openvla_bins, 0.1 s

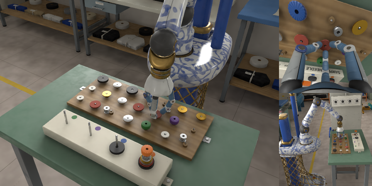R 57 60 867, -3 79 62, 67 47 -57, 23, tips 0 -19 147, 18 10 147, -17 10 147. Base. Camera 1498, 2 -79 -62

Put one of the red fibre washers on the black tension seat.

128 123 124 128 128 128 16 128 128 128 128 128 128 128 128 128 128 128 128
